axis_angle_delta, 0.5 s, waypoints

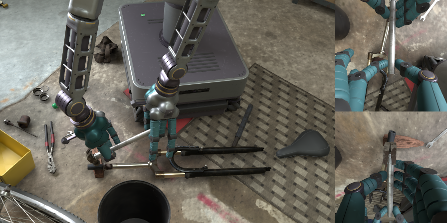R 515 -398 156, -6 33 -94, -98 -17 1, 17, tips 0 -25 231, 37 20 234, 0 19 234, -37 18 234. L 493 -227 211, 4 -21 -98, -99 -17 0, 15, tips 0 24 231, 37 -124 232, 0 -19 233, -37 -125 232. Camera 1372 -420 1402, -62 18 -76, 20 98 7

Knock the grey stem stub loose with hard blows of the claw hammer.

right position: 0.1 -0.3 1.1; rotation: -0.99 -0.17 0.02 3.1; gripper: 0.2; thumb: 0.0 1.8 -0.7; index: 0.0 -0.9 -0.3; middle: 0.0 -0.9 -0.3; ring: 0.0 -1.1 -0.4
left position: 0.0 0.1 0.0; rotation: -0.99 -0.17 0.01 3.1; gripper: 0.0; thumb: 0.0 -1.8 -0.7; index: 0.0 0.0 0.0; middle: 0.0 2.7 -1.2; ring: 0.0 0.0 0.0
